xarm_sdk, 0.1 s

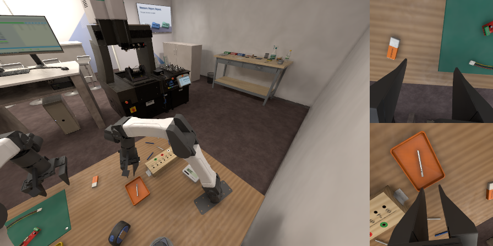R 304 13 116, -8 22 -97, 12 97 21, 23. L 398 293 122, -1 -4 -100, -6 100 -4, 75. Camera -86 -45 658, 67 -41 -62, -52 -85 0
right.set_servo_cartesian([303.8, 13.4, 115.7, 167.8, -6.0, 174.4])
right.set_gripper_position(265)
left.set_servo_cartesian([397.7, 293.1, 122.3, -178.0, -0.5, -176.5])
left.set_gripper_position(850)

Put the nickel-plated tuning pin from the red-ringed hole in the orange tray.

finish()
